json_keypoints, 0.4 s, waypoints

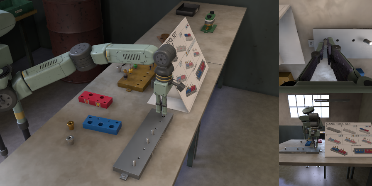R 824 264 62, 0 0 -100, 0 -100 0, 8. Base. Camera 1121 -608 767, -35 75 -56, 91 41 -1
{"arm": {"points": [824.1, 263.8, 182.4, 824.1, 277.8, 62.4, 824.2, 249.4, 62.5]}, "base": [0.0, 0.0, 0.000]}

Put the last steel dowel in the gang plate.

{"arm": {"points": [823.6, 262.5, 174.6, 823.6, 273.1, 54.6, 823.7, 253.1, 54.5]}, "base": [0.0, 0.2, 0.000]}
